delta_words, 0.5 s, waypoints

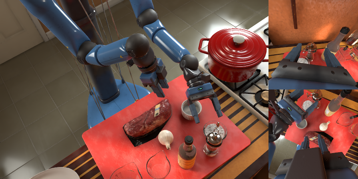R 10 768 530, 31 94 -14, -40 0 -92, 32. L 175 859 455, 23 34 -91, -97 0 -24, 78. Camera 1046, -10 81 57, 99 12 0

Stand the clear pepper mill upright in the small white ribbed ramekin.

R down 56 L right 2 down 62 near 5 tipaway 0
